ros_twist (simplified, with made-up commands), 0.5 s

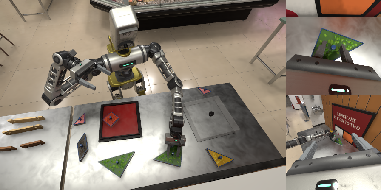R 341 -193 1307, 72 64 -26, 69 -69 20, 110. L 697 51 905, 56 -32 -77, -50 -87 0, 44. Base. Camera 811 -177 1782, -54 22 -81, 39 92 -1

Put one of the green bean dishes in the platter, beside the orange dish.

right_twist: {linear: {x: 0.000, y: 0.000, z: 0.000}, angular: {x: 0.00, y: 0.00, z: 0.00}}
right_gripper: {position: 0.110}
left_twist: {linear: {x: -0.002, y: 0.000, z: 0.020}, angular: {x: 0.00, y: 0.00, z: 0.00}}
left_gripper: {position: 0.000}
cmd_vel: {linear: {x: 0.000, y: 0.000}, angular: {z: 0.000}}
